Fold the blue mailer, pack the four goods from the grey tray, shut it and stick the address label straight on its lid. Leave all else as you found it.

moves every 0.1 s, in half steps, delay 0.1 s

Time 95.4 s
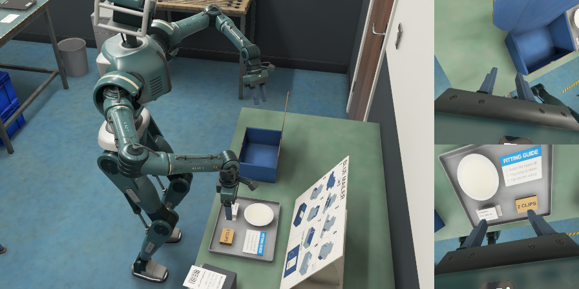C540 R507800506503600500480501402086e434725495 L545782651519588456422486439044e491721736

R487570453 L525482514486532493504
R496556474 L530482505485532489500
R498524490 L536486498484530487505
L538488493481528486500
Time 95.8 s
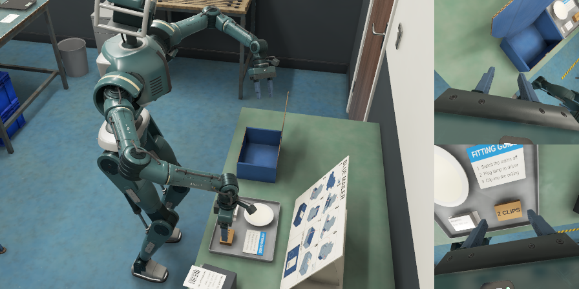C540 R505812497500600500480500402086e435729495 L551778653512581443409486461054e491724736

L541488490481528484504
L545488488480528482500
L544488486481528484505
L543486489479528485500e527518465
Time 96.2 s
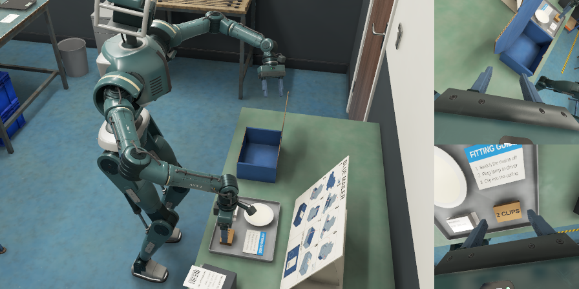C540 R504812497500600500480500402086e435729495 L560776651507571430402492482063e495730731

L541486490478528483500
L529492492486518486500
L513498495493508494500
L502498499
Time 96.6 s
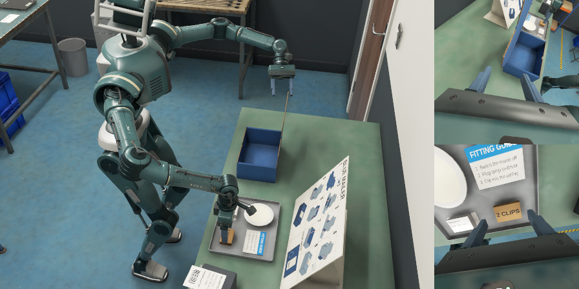C540 R505812497500600500480500402086e435729495 L567774649500561421400500499064e499733725

hold
hold
hold
hold
L498498501502500499500
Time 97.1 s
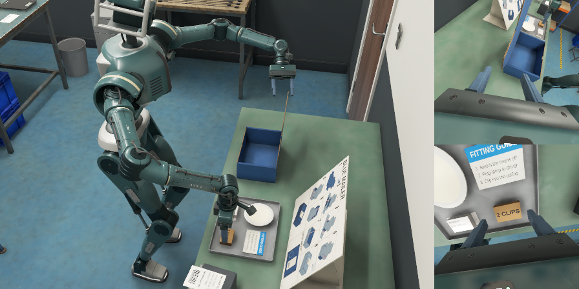C540 R504812497500600500480500402086e435729495 L567774649500561421400500500064e499733725

hold
hold
hold
R503518497
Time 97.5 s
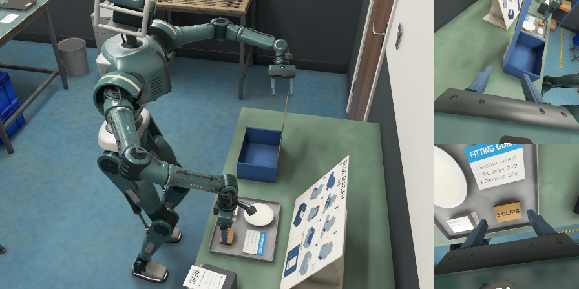C540 R504812497500600500480500402086e435729495 L567773649500562421400500500064e499732725

R504534494
R502538495
R501534497
R500522500
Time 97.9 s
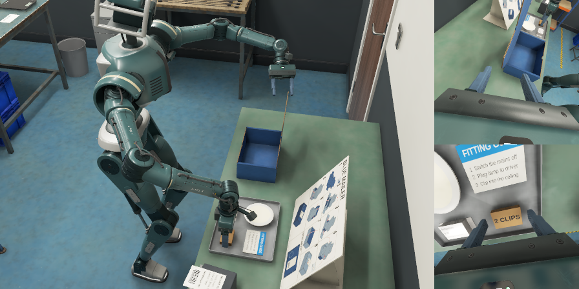C540 R505819496500600500480500402086e438732497 L567773649501562421400500500064e499732725

hold
hold
R499500498500500500460
R499500498500500500460
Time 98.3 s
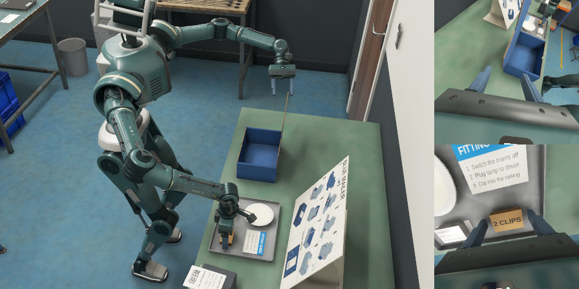C540 R505820496500600500480500402083e438733497 L567773649501562421400500500064e499732725

R500500500500502500460
R500500500500500500460
R500500500500500500460
R500500500500500500490
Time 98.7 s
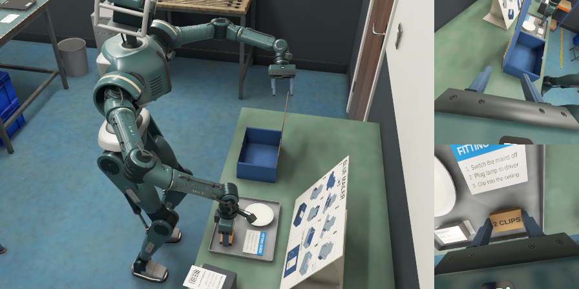C540 R505820496500600500480500402060e438733497 L567773649500562421400500500064e499732725

R500492500500500500490
R500460500500500500490
R500432500500500500490
R500446500
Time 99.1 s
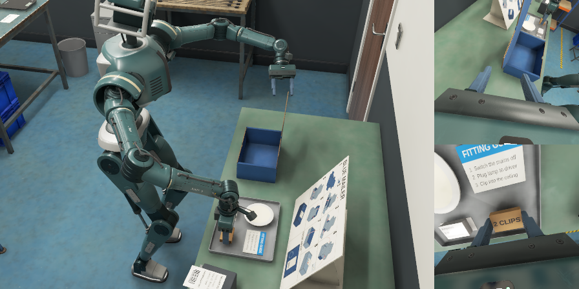C540 R505813496500600500480500402060e436730496 L567773649500562421400500500064e499732725

hold
hold
hold
hold
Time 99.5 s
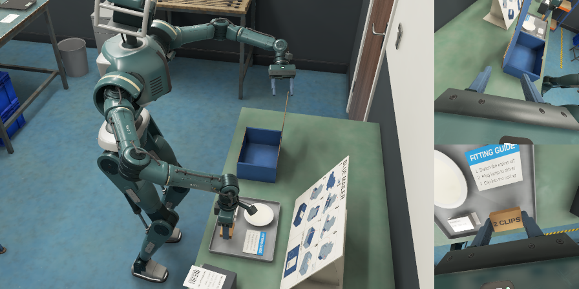C540 R505810496500600500480500402060e435729495 L567773649500562421400500500064e499732725

hold
R498470520500484500500e497482497
R497440540500468500500
R500436552500460500500
R506452558500460500500
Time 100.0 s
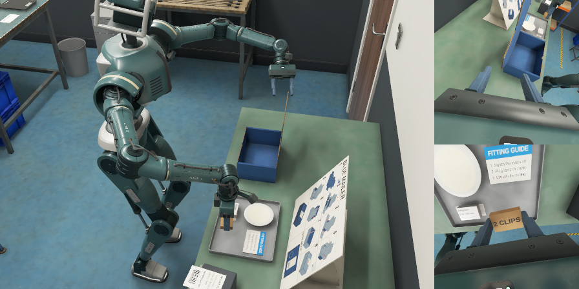C540 R505801503500600500499500400060e434725495 L567773649501562421400500500064e499732725

R516470567500462500500
R522484575500462500500
R526490580500460500500
R529492581500460500500e551492520
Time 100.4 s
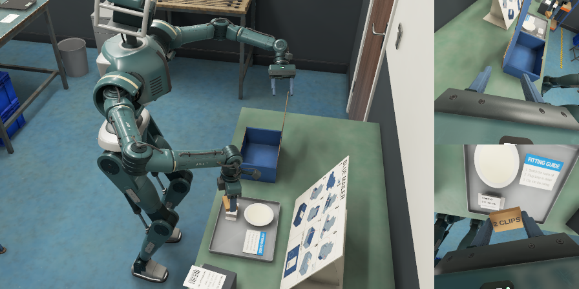C540 R509796519500600500528500404060e440724497 L567773649500562421400500500064e499732725

R529494581501462502500
R531492580502462499500
R531494580502462499500
R529494581500462500500
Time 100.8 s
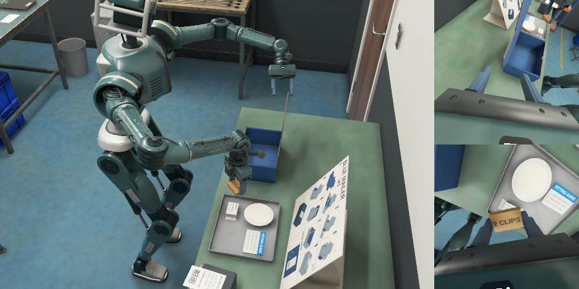C540 R516795537500600500554500416060e452724503 L567773649501562421400500500064e499732725

R531496580500462500500
R532498578500460500500
R532500578500460500500e556498546
R532500578502462499500e552494548
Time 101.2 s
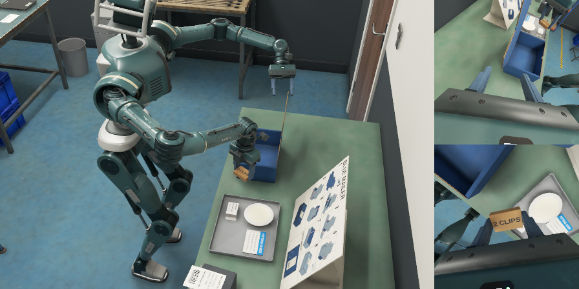C540 R523794554499600500576500436060e464724512 L567773649501562421400500500064e499732725

R534500577502462499500
R535502574500462500500
R533504575499462498500
R532504573501462497500
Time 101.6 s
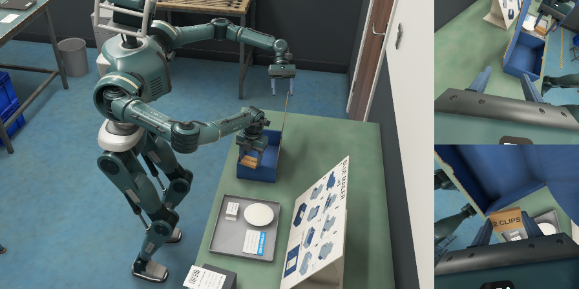C540 R530795570499600500592500460060e474725524 L567773649501562421400500500064e499732725

R529514566502466499500
R524530553500472500500
R515556531499484498500
R506576510e510534524
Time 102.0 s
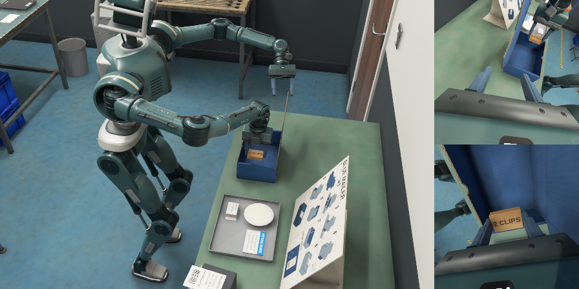C540 R536801582500600500598500479060e480730534 L567773649501562421400500500064e499732725

R501584502
R500576500
R500560500
R500542500500500500516
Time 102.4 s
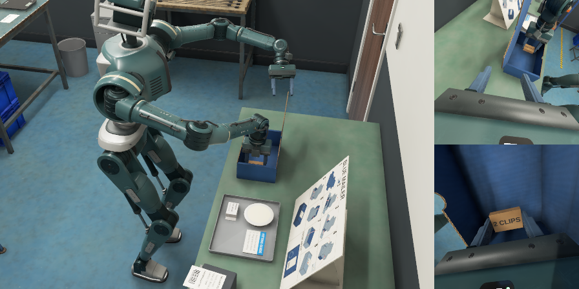C540 R536818582500600500598500480060e481738538 L567773649500562421400500500064e499732725

R500520500
R500506500
hold
hold
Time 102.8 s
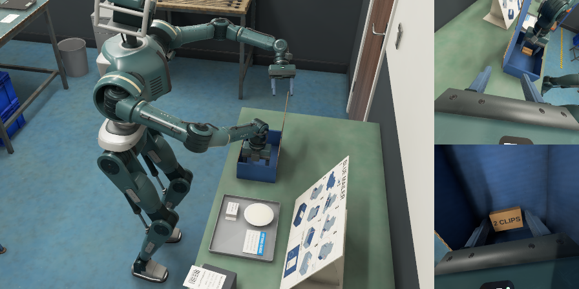C540 R536820582500600500598500480076e481739538 L567773649500562421400500500064e499732725

hold
R500456500
R499410498e499446477
R498394494
R492406486501500502506
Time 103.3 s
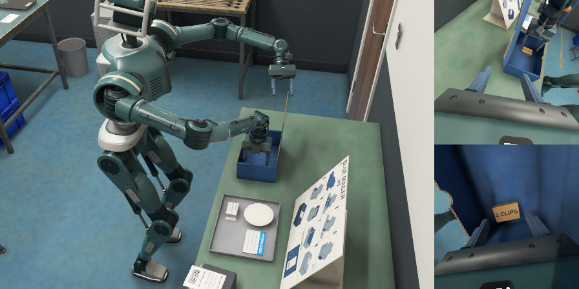C540 R536805581501600500598499480076e480731535 L567773649500562421400500500064e499732725

R478438453
R464468417500500500513
R455490395e442484416
R456498386500500500503e434486419
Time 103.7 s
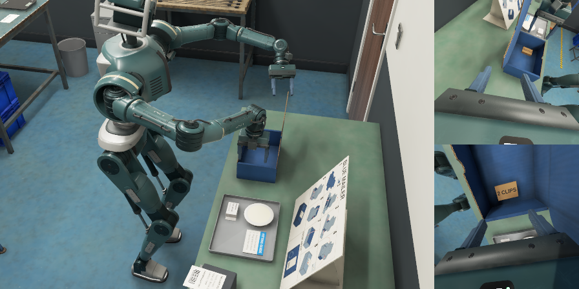C540 R529796566501600500598499479089e472725520 L567773649500562421400500500064e499732725

R466502384e438494432
R478504382e443500445
R497504380e450500458
R509506380e468502474
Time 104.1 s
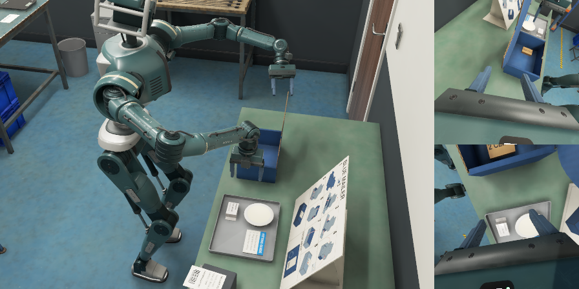C540 R524797540501600500598500479092e459725507 L567773649501562421400500500064e499732725

R517506378
R519506378
R519508378500500500500
R518508380
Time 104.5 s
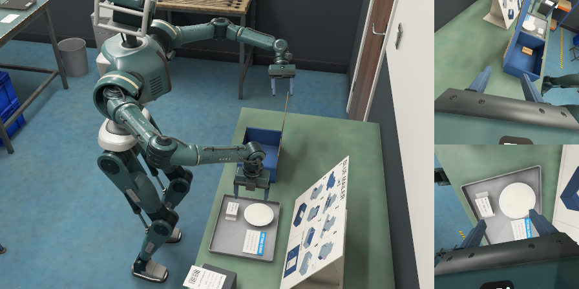C540 R527798514500600500598500479092e455726505 L567773649501562421400500500064e499732725

R514522397
R509540416
R506560441e520526518
R500570463
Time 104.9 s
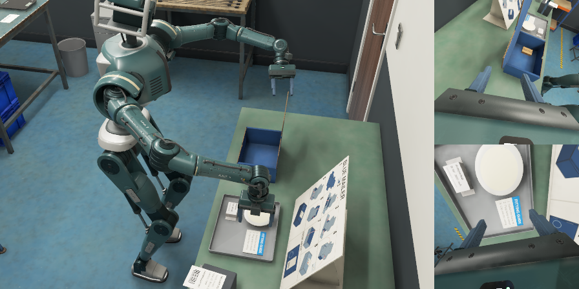C540 R529806495500600500598501480092e458731507 L567773649501562421400500500064e499732725

R499548481
hold
hold
hold
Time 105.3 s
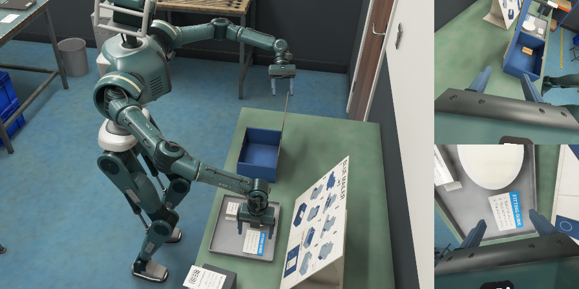C540 R528812492500600500598500480092e459734509 L567773649501562421400500500064e499732725

R501520497
R502540495
R501548497
R500542500
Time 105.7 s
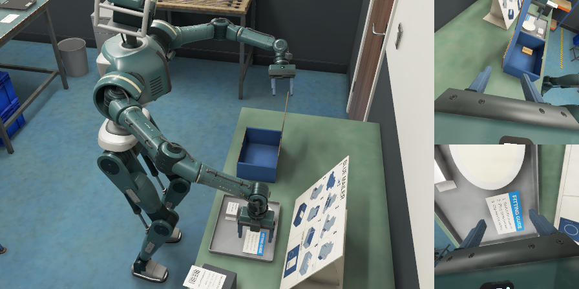C540 R528819492500600500598500480092e461738511 L567773649501562421400500500064e499732725

R500526500
hold
hold
hold
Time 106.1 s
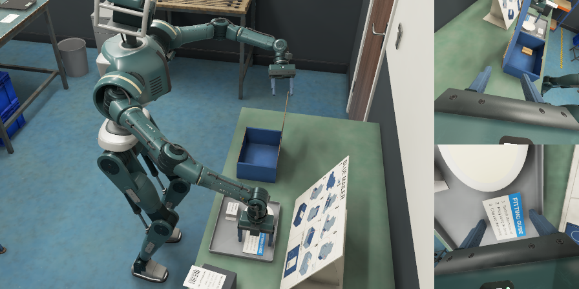C540 R529821492500600499598500480092e461740512 L567773649501562421400500500064e499732725

R500504500503500501460
R500504500503500501460
R498504501501500502460
R496504500498500501460
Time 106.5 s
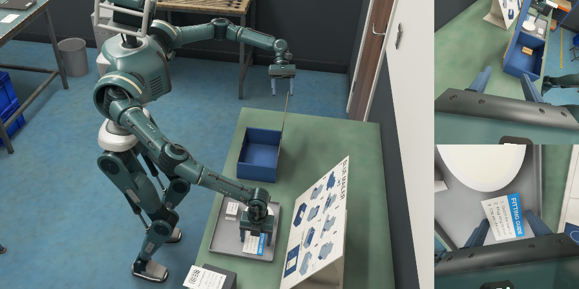C540 R529821491500600500598500480070e462740513 L567773649500562421400500500064e499732725

R496504500500500500460
R497504499500500500490
R499484498501500502490
R499446498500500500490
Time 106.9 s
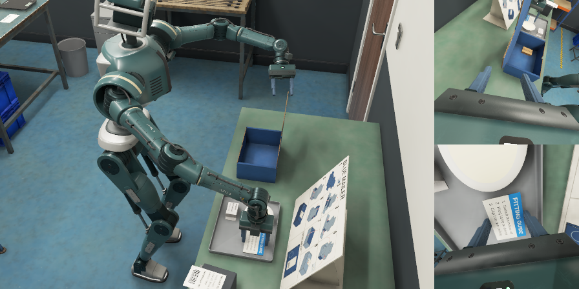C540 R528820492499600500598501480069e461740512 L567773649500562421400500500064e499732725

R502434499
R498462501
hold
hold
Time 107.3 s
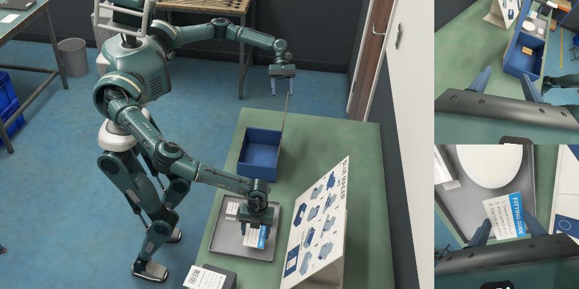C540 R528812492500600500598500480069e459735509 L567773649500562421400500500064e499732725

hold
hold
hold
R497470519501516502500e492474490
R494440539501534502500
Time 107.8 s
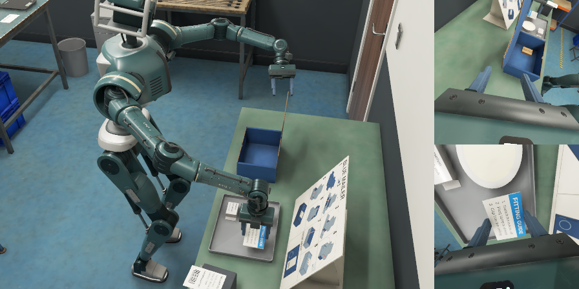C540 R528810493500600500597500475069e458733508 L567773649500562421400500500064e499732725

R491436553498540501500
R489452563498540501500
R487470574501538502500
R485482584501538502500
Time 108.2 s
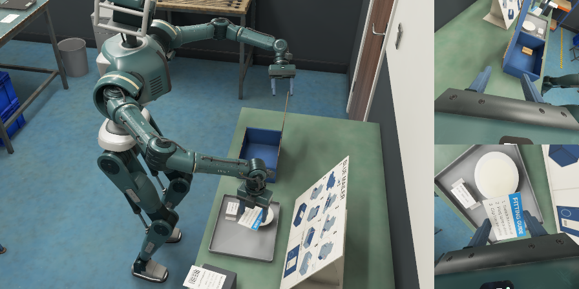C540 R526799507500600500585500448069e454727504 L567773649500562421400500500064e499732725

R482490587501540502500
R482492589500540500500e500488500
R483494591500540500500e509488505
R485494590500540500500e515492509
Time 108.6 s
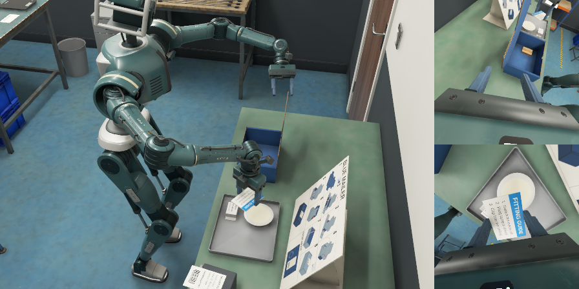C540 R523797526500600499567499425069e454724504 L567773649500562421400500500064e499732725

R485494590501540502500e521496513
R489494591501538502500
R499494593500536500500
R510496598500536500500
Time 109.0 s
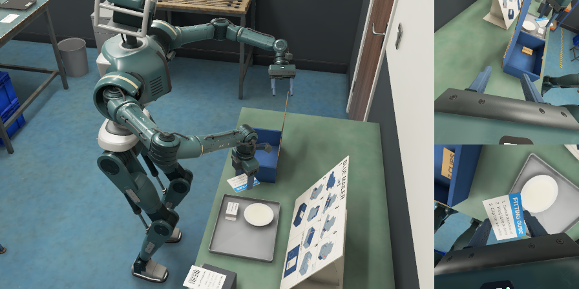C540 R521796546500600499543499410069e460724508 L567773649501562421400500500064e499732725

R521500599500534500500
R531502602502532499500e562500561
R538502603502532499500
R538500603500532500500
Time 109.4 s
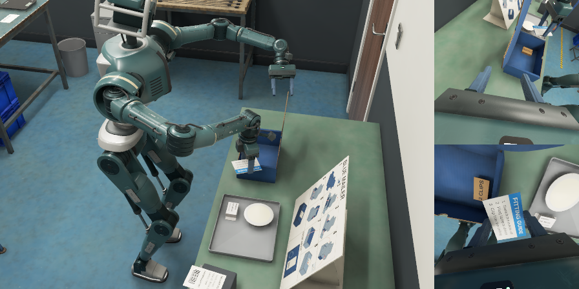C540 R528796568500600500519500402069e472725521 L567773649501562421400500500064e499733725

R538502603500532500500
R538502603500532500500
R538502603500530500500e542506593
R537504602499530498500e535504596
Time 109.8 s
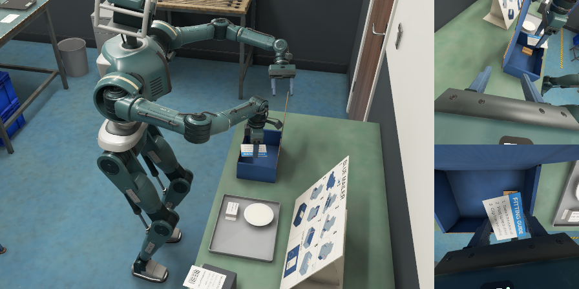C540 R536796590499600500496500400069e483727540 L567773649500562421400500500064e499732725

R533514592501528497500e530512594
R526528574501522497500
R516554543502512499500
R506576515
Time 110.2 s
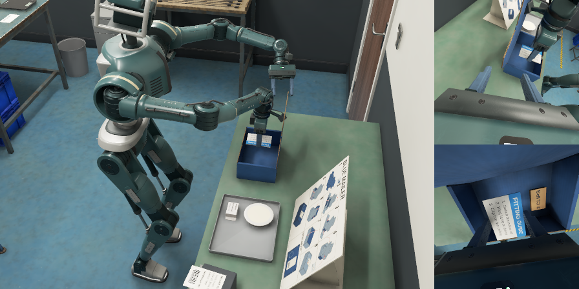C540 R542803606500600500479500402069e488731557 L567773649501562421400500500064e499732725

R502586499
R501578497499500498500
R500562500
R501542502500500500516
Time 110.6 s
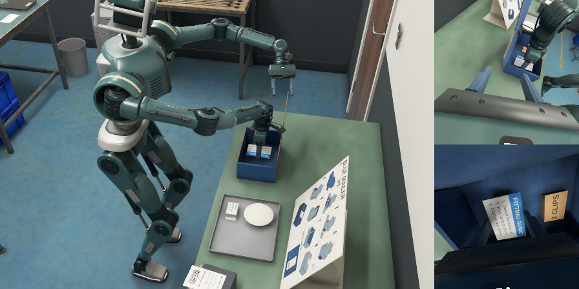C540 R542819606500600500479500402069e486741562 L567773649501562421400500500064e499732725

R502522499
hold
hold
hold
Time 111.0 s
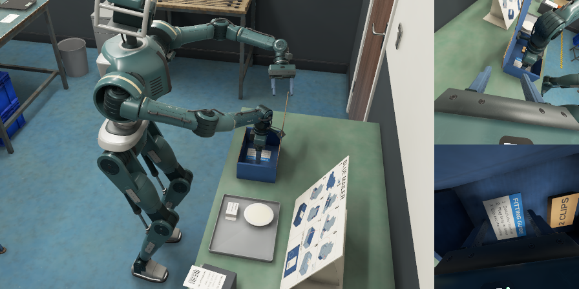C540 R542822606500600500479500402085e486743563 L567773649501562421400500500064e499732725

hold
R499458498e504468483
R499414498e508446471
R499394498e508438471
R495402493500500500504e506444472
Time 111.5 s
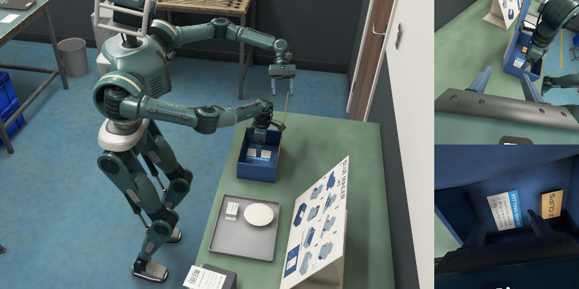C540 R542807606500600500479500402085e487734558 L567773649500562421400500500064e499732725

R487426464
R476458432500502500507
R468482405
R462496392500502500506e462484397
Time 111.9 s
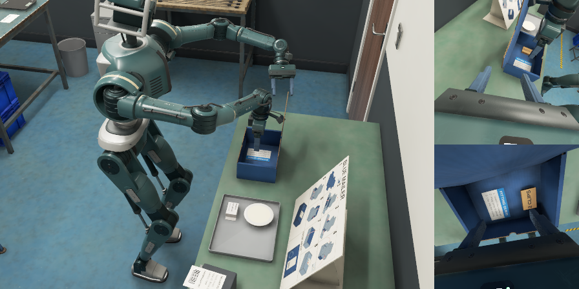C540 R537796593501600500478501402094e484727542 L567773649500562421400500500064e499732725

R460500387
R459500385499502503505
R459500385499504503500
R462502386501504502504
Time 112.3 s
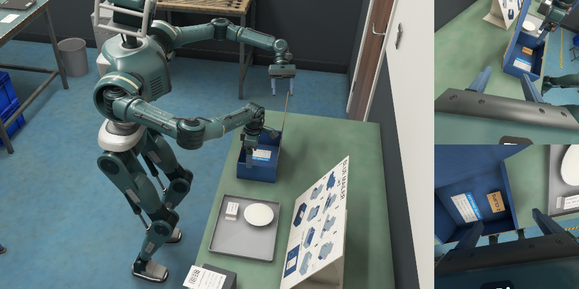C540 R528796569500600500476500403105e473725521 L567773649500562421400500500064e499732725

R471504387e437494431
R482506388498504501500e446490447
R501508385498504501500
R516512385500506500500
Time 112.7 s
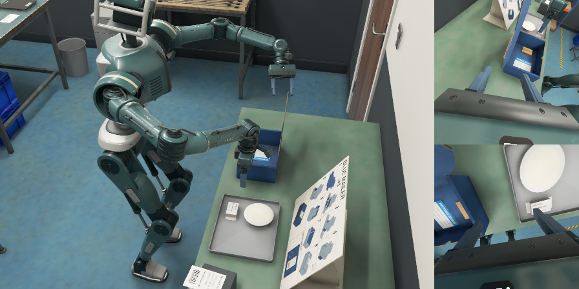C540 R524797544500600500474500403109e461725509 L567773649500562421400500500064e499732725

R520524401
R514540419500504500500
R506558441
R500566459
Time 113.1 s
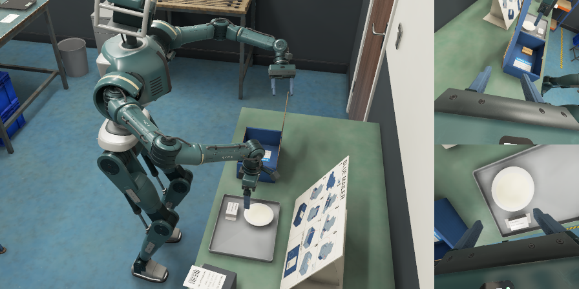C540 R527805526500600501471501404109e458729507 L567773649501562421400500500064e499732725

R498546479
hold
hold
hold
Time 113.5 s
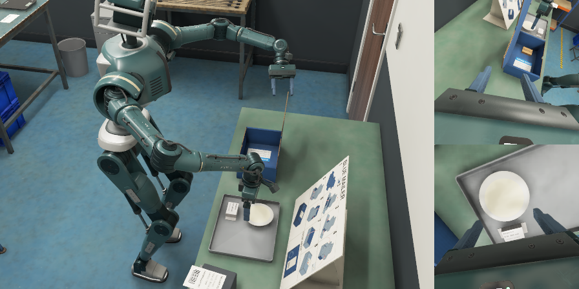C540 R526811523500600500471500404109e457732507 L567773649501562421400500500064e499732725

R503518497e507502506
R506536493e513510512
R509540496
R510532498
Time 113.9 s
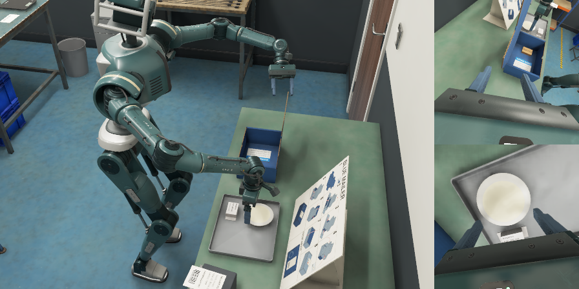C540 R527817522500600500471500404109e460734509 L567773649500562421400500500064e499732725

R516518496
R521508494
R525502492
R524502495
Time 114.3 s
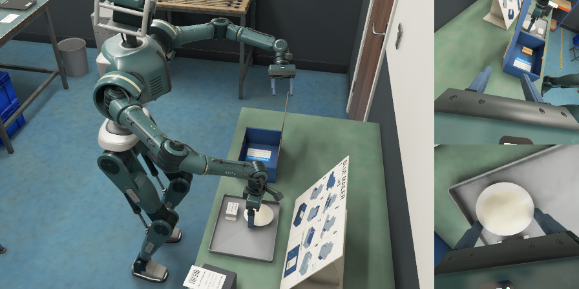C540 R532820521500600500471500404109e463736513 L567773649500562421400500500064e499732725

hold
R504500500
hold
R500500500500500500460
R500500500500500500460
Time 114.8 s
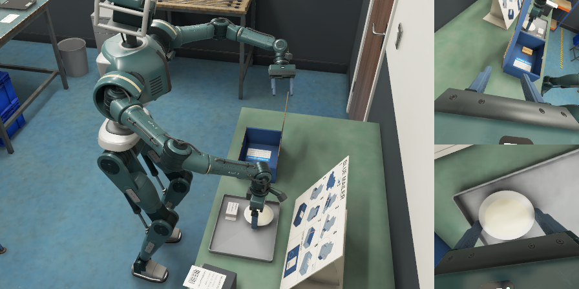C540 R533820520500600500471500404109e464737514 L567773649500562421400500500064e499732725

R500500500500500500460
R500500500500500500490
R500478500500500500490
R499442498500500500490
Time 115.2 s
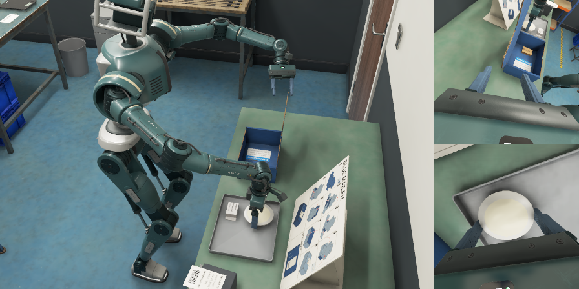C540 R533820520500600500471500404106e464736514 L567773649500562421400500500064e499732725

R501434497
R500462500
hold
hold
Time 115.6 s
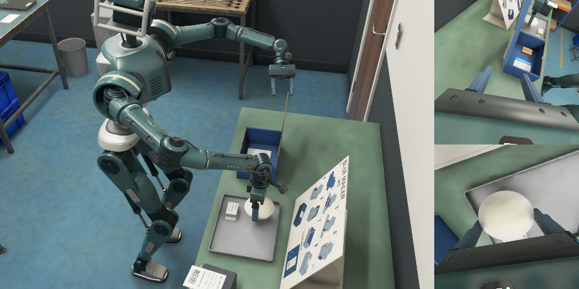C540 R533810520500600500471500404106e463732512 L567773649500562421400500500064e499732725

hold
hold
hold
R495462524
R488428550500498500500e493458488
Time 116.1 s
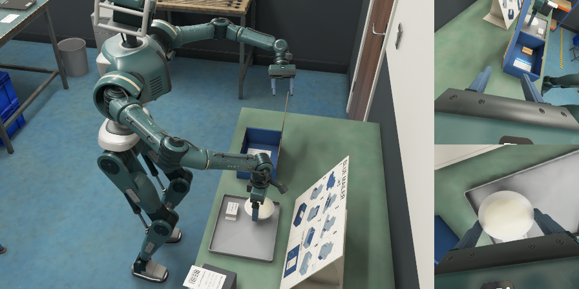C540 R533809521500600500471500404106e462731511 L567773649500562421400500500064e499732725

R477426566500496500500
R460448572498496501500
R454468577500496500500
R455480585501494502500
